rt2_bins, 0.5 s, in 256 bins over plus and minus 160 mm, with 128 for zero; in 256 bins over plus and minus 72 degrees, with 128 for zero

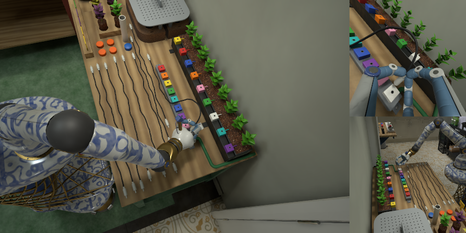R 660 -142 107, 82 43 -38, 48 -88 3, 2, tips 0 -12 132, 3 4 132, -7 6 132. Base. Camera 379 -404 929, 23 36 -90, 93 -35 9

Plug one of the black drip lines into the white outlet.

0 128 129 127 128 128 128 247 128 128 128 128 128 128 128 128 128 128 128 128
